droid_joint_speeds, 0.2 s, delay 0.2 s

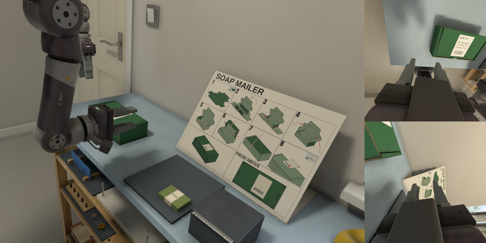R joints -7 46 78 71 5 -102 -89, 474 -158 146, 100 3 -5, 5 0 100, 40. L joints 8 47 14 85 17 37 -21, 507 210 169, -1 -18 -98, 0 -98 18, 50. Torso joints 813. Base. Camera 89 -735 479, 65 62 -43, 72 -68 11

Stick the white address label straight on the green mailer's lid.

done
